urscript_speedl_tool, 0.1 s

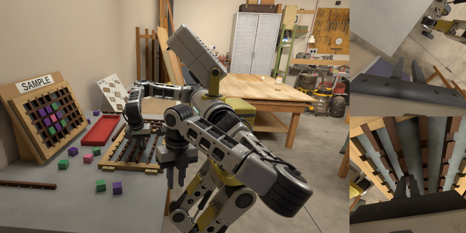R -136 494 908, 14 96 24, -99 13 8, 11. L 17 405 531, 0 100 1, 93 0 37, 23. Base. Camera 536, 1 35 94, 100 -3 0

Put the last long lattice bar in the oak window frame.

speedl(in_tool([0.023, 0.009, 0.001, 0.00, 0.00, 0.00]), a=5) # right
rq_move(255) # right
speedl(in_tool([0.000, 0.000, 0.000, 0.00, 0.00, 0.00]), a=5) # left
rq_move(202) # left
set_base([0.000, 0.000, 0.00])
